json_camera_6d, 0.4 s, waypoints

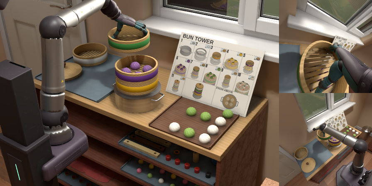R -53 -262 1931, 4 85 52, 96 -18 22, 96, tips 14 -32 109, 21 129 107, 4 128 110, -12 129 105, -31 125 84. Base. Camera 1045, -5 -85 -52
{"arm": {"position": [-0.053, -0.262, 1.931], "rotation": [-0.282, -0.490, 0.825, 0.958, -0.184, 0.218], "gripper": 0.096, "thumb": [0.014, -0.032, 0.109], "index": [0.021, 0.129, 0.107], "middle": [0.004, 0.128, 0.110], "ring": [-0.012, 0.129, 0.105], "little": [-0.031, 0.125, 0.084]}, "base": [0.000, 0.000, 0.000]}

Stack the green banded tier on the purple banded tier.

{"arm": {"position": [-0.026, -0.202, 1.845], "rotation": [-0.279, -0.488, 0.827, 0.959, -0.182, 0.217], "gripper": 0.096, "thumb": [0.019, -0.055, 0.086], "index": [0.021, 0.130, 0.107], "middle": [0.002, 0.146, 0.096], "ring": [-0.013, 0.137, 0.100], "little": [-0.031, 0.125, 0.083]}, "base": [0.000, 0.000, 0.000]}
